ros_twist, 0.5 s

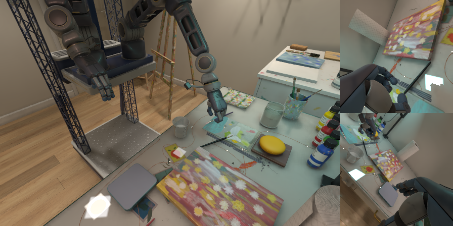R 557 -287 246, 0 0 -100, 100 0 0, 81, tips 13 -10 103, 18 89 104, 3 90 105, -11 90 102. L 835 0 96, -1 11 -99, -89 46 6, 14, tips 14 -21 90, 15 -58 91, 5 -37 63, -9 -34 56. Camera 1047 -514 519, -52 61 -60, 76 65 0

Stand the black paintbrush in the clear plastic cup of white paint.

right_twist: {linear: {x: -0.001, y: -0.001, z: 0.000}, angular: {x: 0.00, y: 0.00, z: 0.00}}
right_gripper: {position: 0.081}
right_thumb: {thumb_x: 0.000, thumb_y: 0.000, thumb_z: 0.000}
right_index: {index_x: 0.000, index_y: 0.000, index_z: 0.000}
right_middle: {middle_x: 0.000, middle_y: 0.000, middle_z: 0.000}
right_ring: {ring_x: 0.000, ring_y: 0.000, ring_z: 0.000}
left_twist: {linear: {x: 0.053, y: -0.071, z: -0.131}, angular: {x: -0.20, y: -0.02, z: -0.02}}
left_gripper: {position: 0.013}
left_thumb: {thumb_x: 0.000, thumb_y: 0.000, thumb_z: 0.000}
left_index: {index_x: 0.000, index_y: 0.000, index_z: 0.000}
left_middle: {middle_x: 0.000, middle_y: 0.000, middle_z: 0.000}
left_ring: {ring_x: 0.000, ring_y: 0.000, ring_z: 0.000}
